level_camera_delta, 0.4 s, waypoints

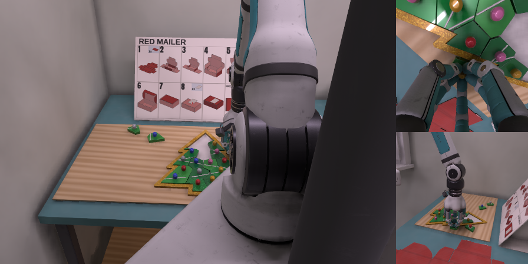R 121 598 808, 0 100 0, 7 0 100, 10, tips 0 -13 147, 13 -4 147, 8 11 147, -7 10 147, -12 -4 147. Base. Camera 1412, 0 55 84, 100 0 0

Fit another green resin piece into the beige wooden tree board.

R499468500500496500490t500504498i494502497m496496497r504495497l506502496 B500500500
